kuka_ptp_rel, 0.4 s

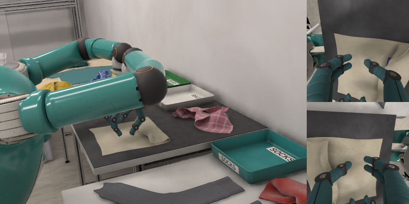R joints 122 52 -74 108 113 -93 -96, 408 -50 47, -23 0 -97, -97 1 23, 28, tips 0 -23 145, 12 22 147, -12 22 146. L joints 121 57 -73 110 113 -94 -100, 411 83 47, -23 2 -97, 97 -2 -23, 28, tips 0 23 145, 12 -22 146, -12 -22 146. Torso joints 331. Base. Camera 114 -1171 498, 32 90 -30, 93 -36 -8

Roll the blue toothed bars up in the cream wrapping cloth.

R: PTP_REL {A1 2.04, A2 2.98, A3 -1.85, A4 15.88, A5 -6.69, A6 6.13, A7 12.58}
R: GRIP(28.4)
L: PTP_REL {A1 0.09, A2 4.65, A3 0.16, A4 16.46, A5 -6.80, A6 4.96, A7 10.63}
L: GRIP(29.0)
